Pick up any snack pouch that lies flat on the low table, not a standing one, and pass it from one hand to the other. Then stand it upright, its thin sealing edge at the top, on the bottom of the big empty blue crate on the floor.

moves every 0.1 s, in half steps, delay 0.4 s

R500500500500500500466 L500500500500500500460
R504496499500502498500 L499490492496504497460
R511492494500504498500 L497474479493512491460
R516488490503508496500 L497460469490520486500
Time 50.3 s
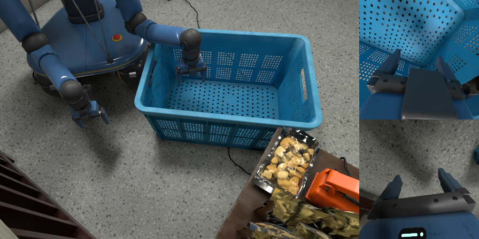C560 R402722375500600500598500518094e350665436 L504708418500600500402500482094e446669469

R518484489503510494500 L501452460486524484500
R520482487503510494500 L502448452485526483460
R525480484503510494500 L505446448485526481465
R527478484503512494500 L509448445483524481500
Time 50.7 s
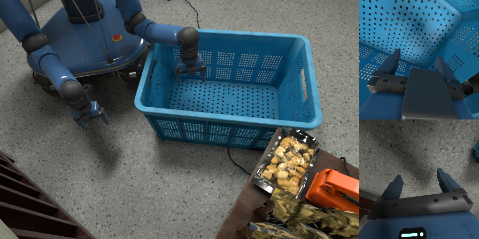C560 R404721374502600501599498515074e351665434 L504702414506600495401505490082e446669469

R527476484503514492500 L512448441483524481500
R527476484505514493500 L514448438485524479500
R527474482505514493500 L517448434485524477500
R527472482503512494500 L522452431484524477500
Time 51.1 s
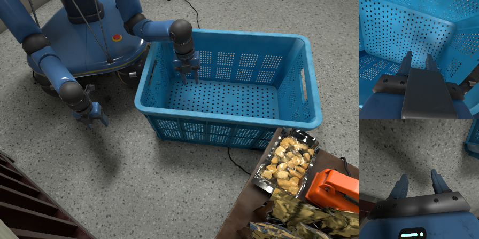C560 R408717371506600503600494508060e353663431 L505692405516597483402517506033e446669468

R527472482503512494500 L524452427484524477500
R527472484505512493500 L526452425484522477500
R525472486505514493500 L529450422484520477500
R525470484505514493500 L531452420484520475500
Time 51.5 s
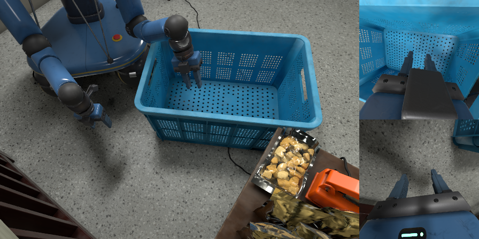C560 R415711367512599505599489496060e357660425 L509680388528590466410537522032e449668462

R525468484505512495500 L534454418484520473500
R525468484505512495500 L534456414484518473500
R527468486505512493500 L535454412484516473500
R525466484505512493500 L537454411484516473500
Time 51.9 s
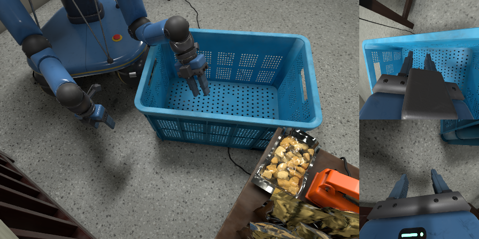C560 R420705364517598507598484486060e360657422 L514670373536580452421553530032e453666456

R525466484507512493500 L539456409484516471500
R523466484507512495500 L539458409484514471500
R523464485505512495500 L539460409484514471500
R520466487505512495500 L540460407483514469500
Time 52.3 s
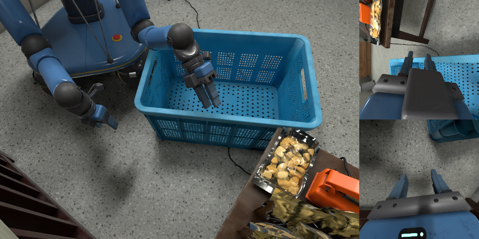C560 R426697360523597509595480475060e364652416 L523659351544564437440573533032e458661446

R520468487507512495500 L540462407483512469500
R516472488505510495500 L537464409484510471500
R513476492505506495500 L535466412486508471500
R511478494505506497500 L529470424488506474500
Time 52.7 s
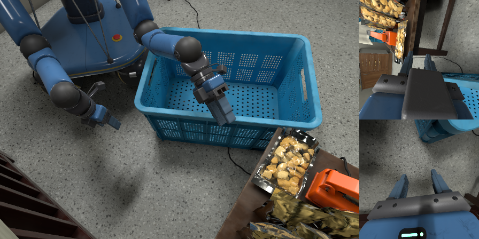C560 R431690357528595512591478466060e367648412 L532650331548545425462588529032e463655436

R509482493502506498500 L522476441489506480500
R507490497 L514486464492504489500
L506496487
R500498500 L502500498
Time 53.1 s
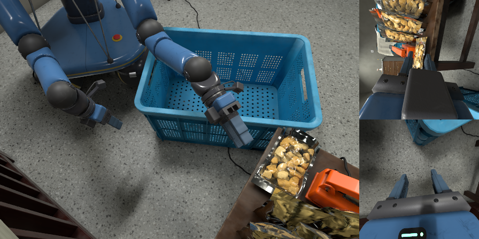C560 R435684354532594514588476459060e368645409 L539643311551527418483596521032e469646426

L502500502500500500500
hold
hold
R500506500 L500506500
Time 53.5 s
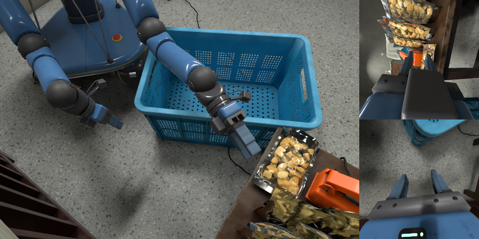C560 R435683354532594513587476458060e369644408 L541641307551521416489598518032e470643423

R500520500e500518500 L500520500e500518500
R500536500e500536500 L500536500e500536500
R500546500e500544500 L500548500e500544500
R500544500e500542500 L500544500e500542500
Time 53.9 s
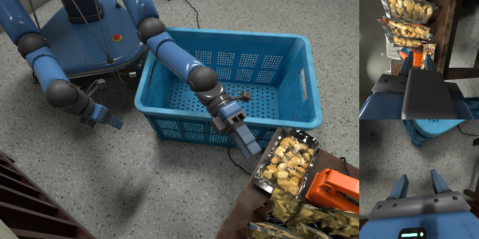C560 R435683354532594513587476458060e369644408 L541641307551521416489598518032e470643423

R500538502e500540500 L500536500e500540500
R500524500e500534498 L500524500e500534498
hold
R500498500
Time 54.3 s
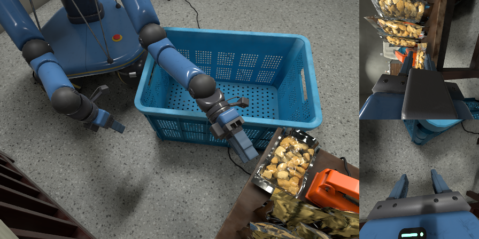C560 R435693354532594513587476458060e369653408 L541651307551521416489598518032e470652423

hold
hold
hold
L513500482
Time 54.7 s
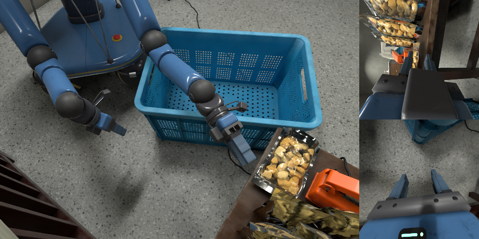C560 R435696354532594513587476458060e369657408 L541654307551521416489598518032e470656423

L527500462
L530498456500498498500
L525500460
L522500463500500500500
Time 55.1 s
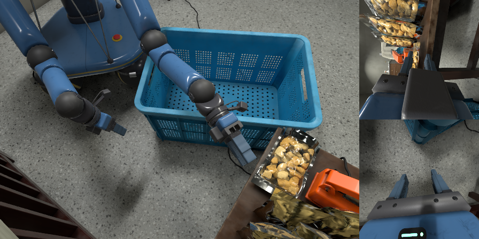C560 R435696354532594513587476458060e369657408 L542654305551521416489598518032e471654421

L522500467
L519500471
L514500474
L509500483
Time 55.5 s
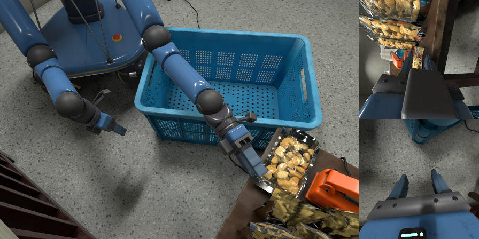C560 R435696354532594513587476458060e369657408 L548654296551521417489598518032e476641413

hold
hold
L500502500500500500468
hold
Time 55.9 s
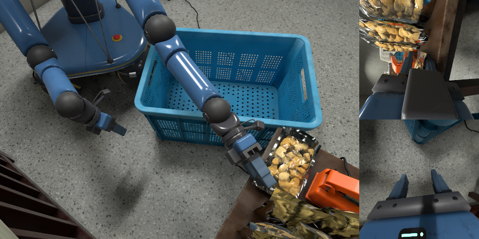C560 R435696354532594513587476458060e369657408 L552654290551520417490598518032e481625406

hold
hold
hold
hold
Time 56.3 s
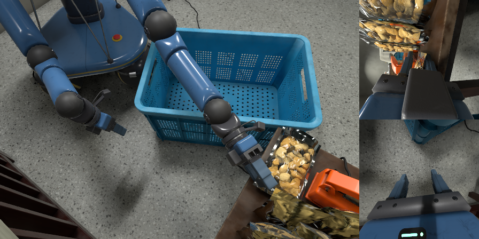C560 R435696354532594513587476458060e369657408 L552654290551520417490598518032e481624406

hold
hold
hold
hold
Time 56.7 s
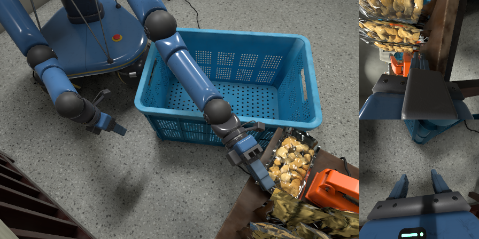C560 R435696354532594513587476458060e369657408 L552655290551520417490598518006e481624405

hold
hold
hold
hold
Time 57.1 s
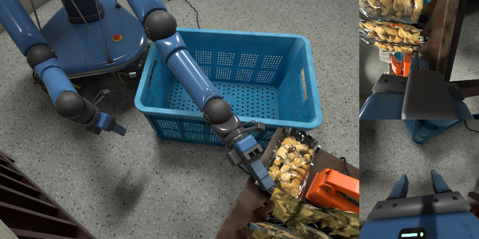C560 R435696354532594513587476458060e369657408 L552655290551520417490598518006e481624405

hold
hold
hold
hold
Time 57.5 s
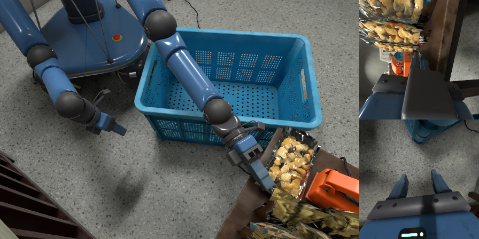C560 R435696354532594513587476458060e369657408 L552655290551520417490598518006e481624405

hold
hold
hold
hold
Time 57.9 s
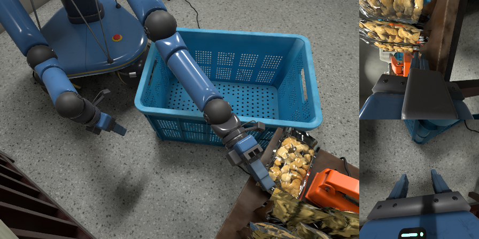C560 R435696354532594513587476458060e369657408 L552655290551520417490598518006e481624405

hold
hold
hold
hold
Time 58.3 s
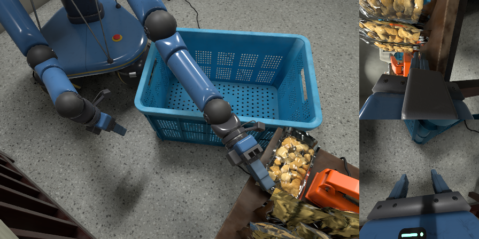C560 R435696354532594513587476458060e369657408 L552655290551520417490598518006e481624405

hold
hold
hold
hold
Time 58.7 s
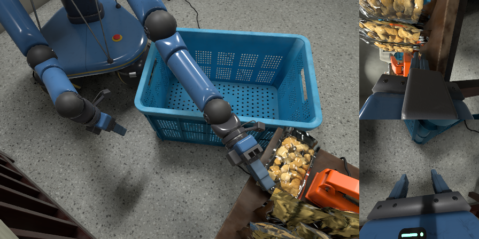C560 R435696354532594513587476458060e369657408 L552655290551520417490598518006e481624405

hold
hold
hold
hold
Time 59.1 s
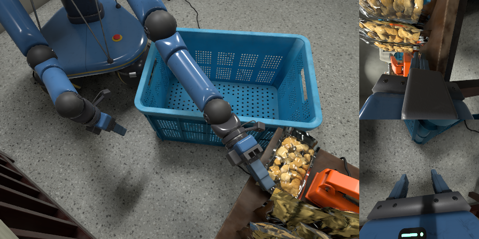C560 R435696354532594513587476458060e369657408 L552655290551520417490598518006e481624405

hold
hold
hold
hold
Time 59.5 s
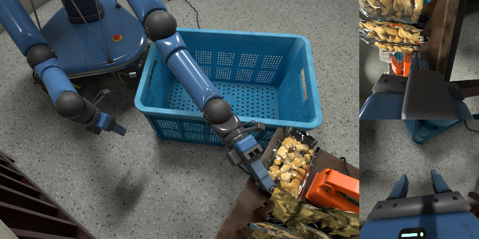C560 R435696354532594513587476458060e369657408 L552655290551520417490598518006e481624405

hold
hold
hold
hold
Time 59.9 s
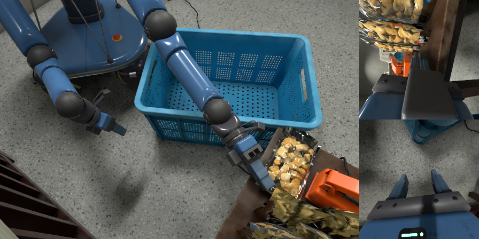C560 R435696354532594513587476458060e369657408 L552655290551520417490598518006e481624405

hold
hold
hold
hold
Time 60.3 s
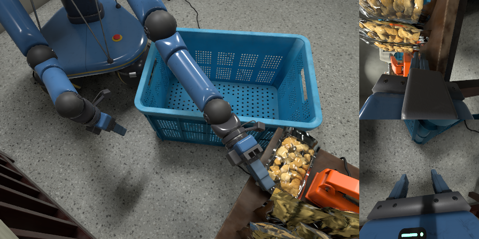C560 R435696354532594513587476458060e369657408 L552655290551520417490598518006e481624405

hold
hold
hold
hold
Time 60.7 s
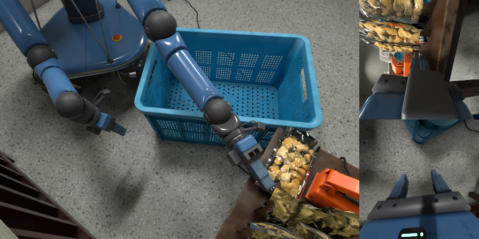C560 R435696354532594513587476458060e369657408 L552655290551520417490598518006e481624405

hold
hold
hold
hold
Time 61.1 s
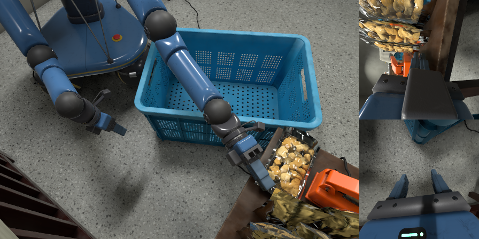C560 R435696354532594513587476458060e369657408 L552655290551520417490598518006e481624405

hold
hold
hold
hold
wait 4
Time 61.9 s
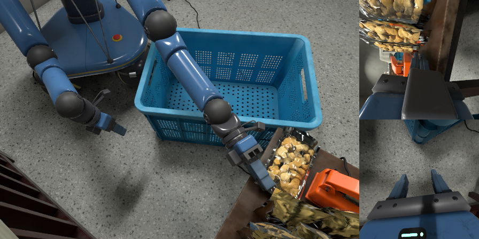C560 R435696354532594513587476458060e369657408 L552655290551520417490598518006e481624405

hold
hold
hold
hold
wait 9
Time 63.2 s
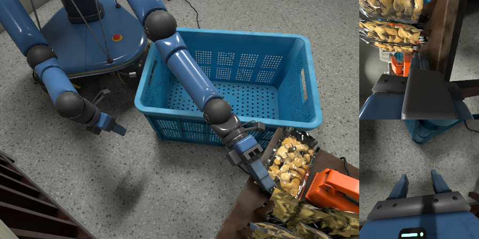C560 R435696354532594513587476458060e369657408 L552655290551520417490598518006e481624405

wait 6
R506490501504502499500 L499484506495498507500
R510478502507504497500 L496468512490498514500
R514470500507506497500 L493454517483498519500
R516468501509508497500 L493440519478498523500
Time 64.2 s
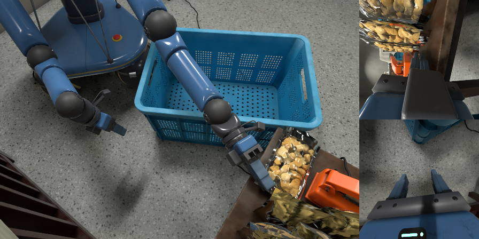C560 R435696354532594513587476458060e369657408 L552655290551520417490598518006e481624405

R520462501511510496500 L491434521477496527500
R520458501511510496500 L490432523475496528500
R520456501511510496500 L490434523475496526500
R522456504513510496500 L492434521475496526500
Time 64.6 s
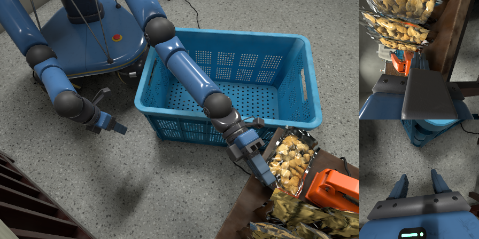C560 R437692354534593516586476454060e370655406 L551648292551519416480597510006e479634410

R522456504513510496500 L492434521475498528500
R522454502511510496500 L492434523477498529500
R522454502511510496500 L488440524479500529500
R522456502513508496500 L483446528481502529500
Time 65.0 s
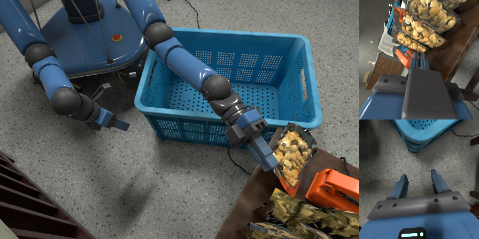C560 R442682354539590522581478445060e373650402 L549632298550514414458590490008e477642414

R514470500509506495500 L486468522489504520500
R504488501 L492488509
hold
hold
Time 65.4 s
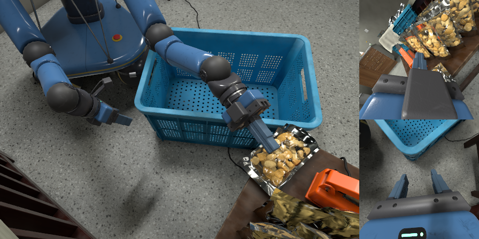C560 R447672355543586527576481437060e376644399 L546619303548510413439575475000e478644416

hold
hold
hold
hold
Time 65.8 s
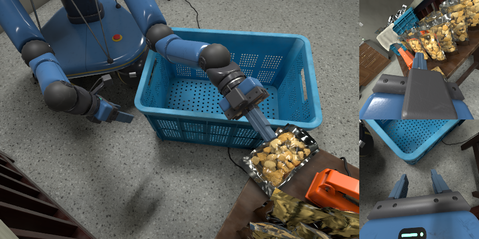C560 R448670355545585528574482435060e376644399 L545616305546510412434570474000e478645417

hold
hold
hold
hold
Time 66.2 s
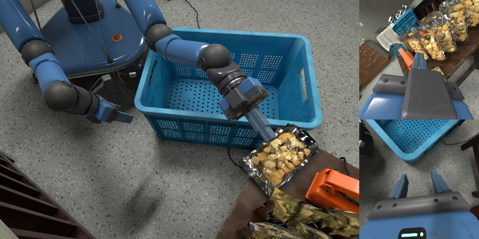C560 R448670355545585528574482435060e376644399 L545616305546510412434570474000e478645417

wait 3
L495514507505500493532
L489528516511500484500
L484540522516500478500
L484546524516500474500
L484550524519500473500
L484552524519500473500
